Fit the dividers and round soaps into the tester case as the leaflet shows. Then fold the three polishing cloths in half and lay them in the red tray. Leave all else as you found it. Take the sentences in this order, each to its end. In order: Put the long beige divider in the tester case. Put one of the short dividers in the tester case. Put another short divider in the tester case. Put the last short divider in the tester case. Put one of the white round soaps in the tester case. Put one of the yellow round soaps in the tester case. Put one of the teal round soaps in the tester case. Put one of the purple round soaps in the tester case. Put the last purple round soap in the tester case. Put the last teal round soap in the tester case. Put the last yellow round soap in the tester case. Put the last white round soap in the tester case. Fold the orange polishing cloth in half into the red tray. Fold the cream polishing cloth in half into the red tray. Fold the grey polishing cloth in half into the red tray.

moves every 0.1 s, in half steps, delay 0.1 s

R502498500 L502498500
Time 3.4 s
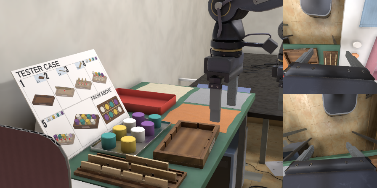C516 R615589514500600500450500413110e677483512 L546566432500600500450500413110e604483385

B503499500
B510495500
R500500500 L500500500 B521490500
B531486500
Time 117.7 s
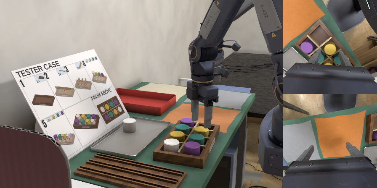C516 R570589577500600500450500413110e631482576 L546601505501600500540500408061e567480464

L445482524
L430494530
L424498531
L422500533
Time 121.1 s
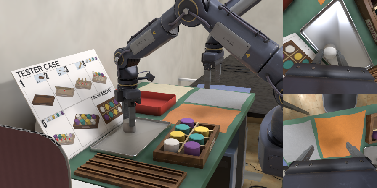C516 R570589578500600500450500413110e632483575 L489611531500600499540499408045e538510486

L500498500
hold
hold
L502498498
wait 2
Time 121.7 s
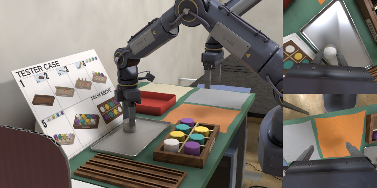C516 R570589578500600500450500413110e632483575 L489611531500600499540499408045e538510486

hold
L502488498
L502474498
L500458500
L502448500
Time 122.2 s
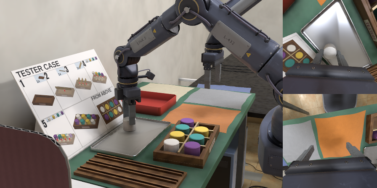C516 R570589578500600500450500413110e632483575 L489608530500600499540499408045e539509486

L510440499
L521438494
L548458490
L572480488
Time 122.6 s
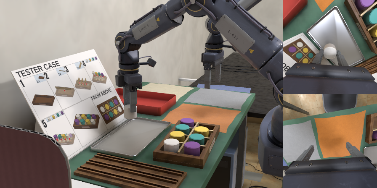C516 R570589578500600500450500413110e632483575 L490596530500600500540500408045e543502483

L584492486
L588496484500500498500
L591498483
L591498483
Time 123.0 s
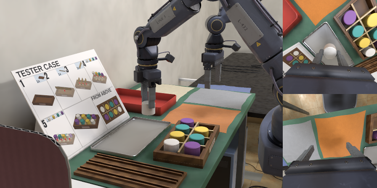C516 R570589578500600500450500413110e632483575 L508594527500600500540500408045e552492478

L586498484
L584498484
L582498486
L576498487
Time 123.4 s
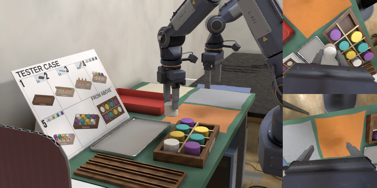C516 R570589578500600500450500413110e632483575 L527594524500600500540500408045e561485474

L572498486
L568498488
L562500489e518488486
L556504490
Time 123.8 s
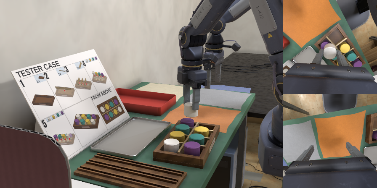C516 R570589578500600500450500413110e631483575 L543594521500600500540500408045e568481470

L541512493
L529522493
L515532496
L506536499
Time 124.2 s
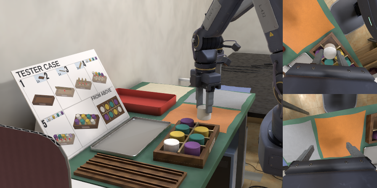C516 R570589578500600500450500413110e631483576 L552597520501600500540499408045e570480470

L502534498
L502532498
L502528498
L500522498
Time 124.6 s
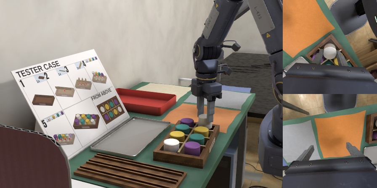C516 R570589578500600500450500413110e631483575 L553605520501600500540499408045e568483476

L500516498
L502512498
L502506498
hold
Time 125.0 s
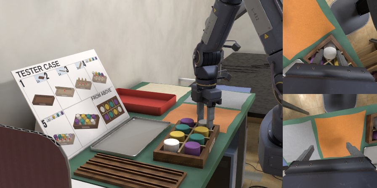C516 R570589578500600500450500413110e631483575 L553609519501600500540499408045e566484480

hold
L500500500500500500516
hold
hold
hold
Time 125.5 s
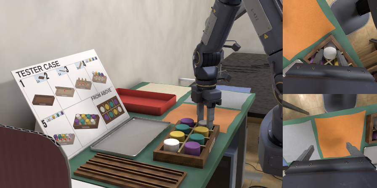C516 R570589578500600500450500413110e631483575 L553609520501600499540499408045e566484480

L502498498
hold
hold
hold
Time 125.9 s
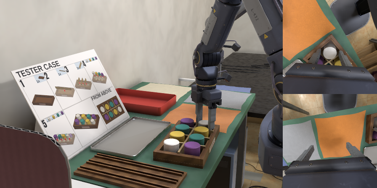C516 R570589578500600500450500413110e631483575 L553609520501600500540499408061e566484480

R502500500500502500500 L500488498
R502500502500506500497 L500474498
R502500502500510500500 L500458500
R502502502500512500500 L502448500500502500500
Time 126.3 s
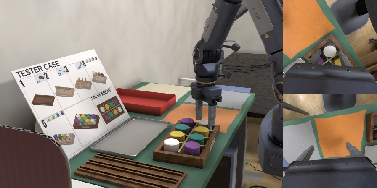C516 R570590578500600500447500415110e631483576 L553605520501600500540499408061e567483478

R502502504500512500500 L500454500500510500500
R501502506500514500500 L498466504500520500497
R503504508500520500494 L495482505500528500500
R503504510500522500489 L495492507500534500500
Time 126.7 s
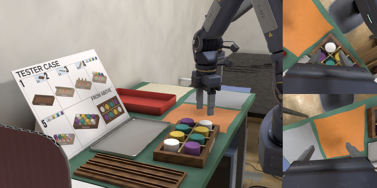C516 R570590579500600500439500421101e631483576 L552597520501600500530500405061e569480471

R503504510502522500500 L495498507500538500500
R503506510502522500496 L495500509502538500497
R503506508500524500500 L495500507502536500500
R501504508500524500496 L497498508500536500500
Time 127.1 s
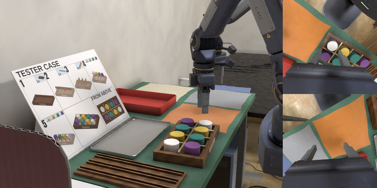C516 R570592582500600500426500433092e630483575 L551596522501600500502500400055e567481470

R503504510500522500500 L497498508500536500500
R503504510500524500496 L495498507500538500496
R503504510500524500500 L495498507500536500500
R503504510500524500496 L495500507500536500500
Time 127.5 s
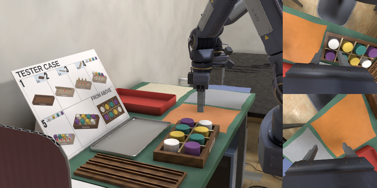C516 R570593585501600500415500448084e629483575 L549596524501600500474500403051e564482470

R503506510500524500500 L495498509502538502500
R503506510502522502496 L495498507502536500497
R503504510502522502500 L497498508500536500500
R503504508500524500496 L497500508500536500500
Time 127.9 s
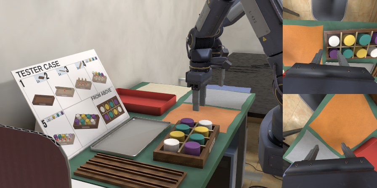C516 R571595587500600500407500464076e628483575 L548596527501600500448501414048e562484470

R503506508500524500500 L497500510500536500500
R501506508500524500497 L495500509500536500500
R501506506500524500500 L497500512500536500500
R502506504500524500496 L500502514500538500497
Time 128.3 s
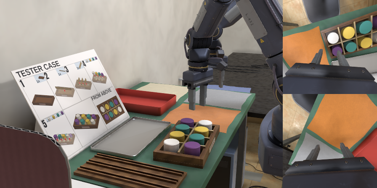C516 R571596589500600500402500481069e627484575 L547596529501600500427500432048e559485471

R500508502500524500500 L502506516500538500500
R498510500500522500496 L500506516502536500500
R498512498500522500500 L500506518502536500500
R498512496500524500497 L502504518500536500500
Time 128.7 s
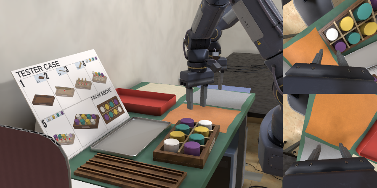C516 R571598590500600500400500499061e625484575 L547598533501600500411501455045e556488473

R498512496500524500500 L502504518500536500500
R498512496502522500496 L500506518500536500500e481516510
R498512496502522500500 L500506516502538502500e481518510
R498510498500524500497 L502506516502538500500
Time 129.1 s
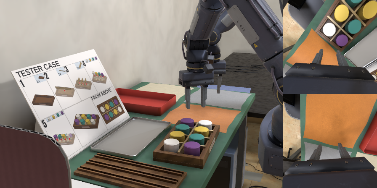C516 R570601589500600500401500517054e621485574 L547599537501600500402501482045e553491476

R498510498500522500500 L502504518500536500500
R498510496500522500500 L500506518500536500500
R498510496500520500500 L500506518500536500500
R498510498500518500496 L502506516500536500500
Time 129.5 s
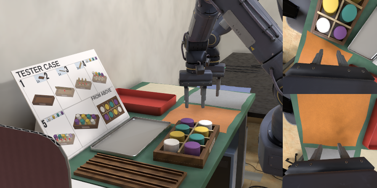C516 R569604589500600500406501534051e618486573 L547600541501600500401501511045e549494478

R500512498500514500500 L502504518502536500500
R500514498500512500500 L500506516502534500500
R500518498500510502500 L501510512500530500500
R500520498500506502500 L501518510500526500500
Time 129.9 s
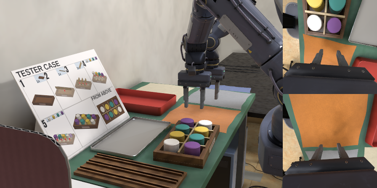C516 R569607589500600500410501544047e615487573 L547602545501600500407501537045e547497481

R502520498500504500500 L501530506500514500500
R502520498 L502538502
R500518498 L502540500
R500516498 L502536498
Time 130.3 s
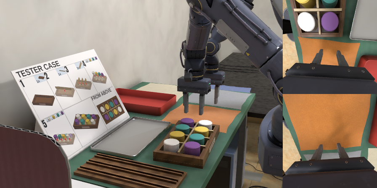C516 R569612589500600499411500546047e612489574 L547609547501600499411501545045e544502485

R500512498 L502526498
R502508498 L502516498
R502504498 L500508498
hold
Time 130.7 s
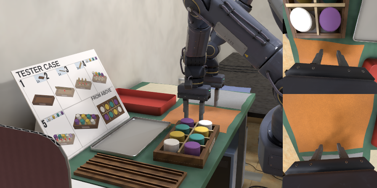C516 R569615589500600499411500546047e610491574 L547615547501600499411501545045e543504488

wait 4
R502498496
hold
hold
hold
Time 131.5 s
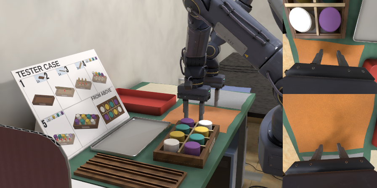C516 R569615588500600499411500546047e610491574 L547615547501600500411501545045e543505488

R500502498 L502504498
R500508500 L504508496
R500510500 L504510496
R500510498 L502510498
R500508498 L500510500
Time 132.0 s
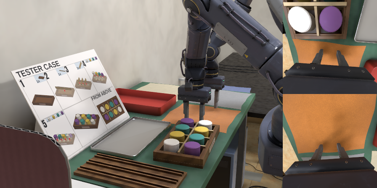C516 R569616589500600499411501546047e609492574 L547616546501600500411501545045e543505488

R502508498 L500508500
L502504498
R500502498 L502502498
hold
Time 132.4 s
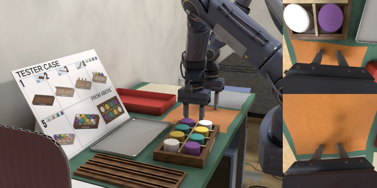C516 R569618588500600499411501546047e608493575 L547618547501600500411501545045e543506489

R500500500502500500497
hold
hold
R500500498500500500509
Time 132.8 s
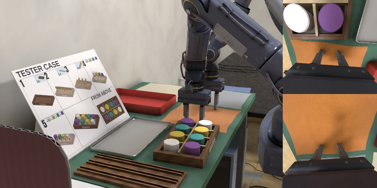C516 R569618589500600500411500546047e607493574 L547618547501600500411501545045e543506490

hold
hold
R502500498
hold
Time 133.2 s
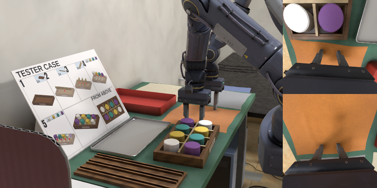C516 R569618589500600500411500546044e607493574 L547618547501600500411501545045e543506490

hold
hold
R502500498500500500495 L500502498500500500495
hold
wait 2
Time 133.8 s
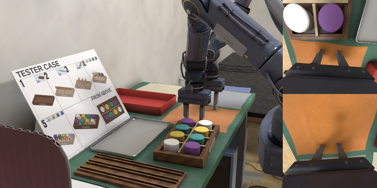C516 R569618588500600500411500546041e607493574 L547618547500600500411500545041e543506490

hold
hold
R500500500500500500494 L502502496500500500494
hold
hold
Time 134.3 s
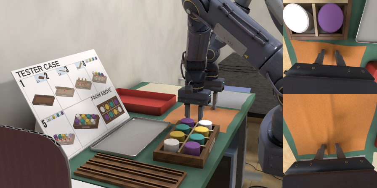C516 R569618589500600500411500546035e607493574 L547618547500600500411500545035e543506490

hold
R502500498500500500495 L502502498500500500495
hold
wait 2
R502502498500500500495 L500502498500500500495
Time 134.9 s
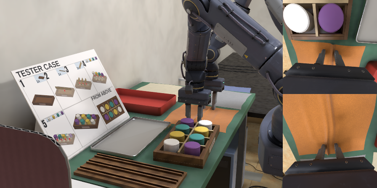C516 R569618589500600500411500546031e607493574 L547618547500600500411500545030e543506490

hold
hold
hold
R500502500500500500494 L500502498500500500494
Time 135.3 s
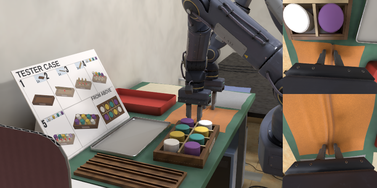C516 R569618588500600500411500546026e607493575 L547618547500600500411500545026e543506490

hold
hold
hold
R502502498500500500495 L500502498500500500494
hold
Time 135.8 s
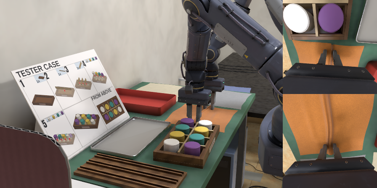C516 R569618589500600500411500546016e607493575 L547618547500600500411500545016e543506489

hold
hold
R502502498500500500494 L500502498500500500495
hold
hold
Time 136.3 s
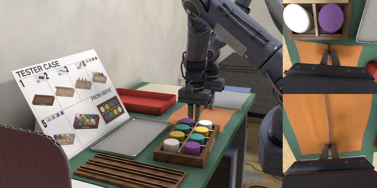C516 R569618588500600500411500546011e607493575 L547618547500600500411500545012e543506489

hold
R500502500500500500495 L500502498500500500494
R500502500500500500495 L500502498500500500494
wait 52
R502496500 L500496498
R502488500 L500488498
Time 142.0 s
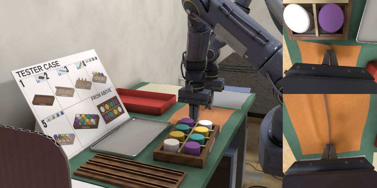C516 R569618588500600500411500546003e607493575 L547618546501600500411500545003e543506489

R500478498 L500478500
R502472498 L500472498
R502466498 L500466498
R500458498 L500460498
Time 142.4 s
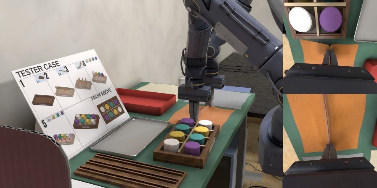C516 R569614589500600500411500546003e610491574 L547614547501600500411500545003e544504487

R500454500 L500454498
R502452500 L500452498
R502450498e532484498 L502452498
R500452498 L502452498
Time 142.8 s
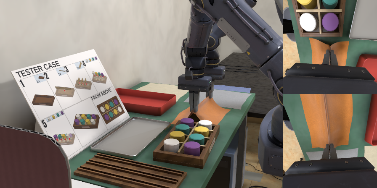C516 R569605589500600500411500546003e617486572 L547605546500600500411500545003e546499483

R500450500 L500450500
R502450500 L500450498
R502452498 L500452498
R500452498 L502452498
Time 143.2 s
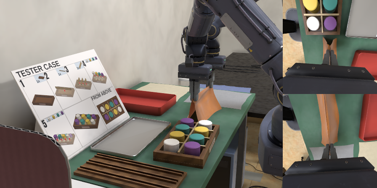C516 R569594589500600500411500546003e624482570 L547594547500600500411500545003e548495479

R500454500 L502454498
R502458498 L500458498
R500462498 L500464498
R500468500 L500468498
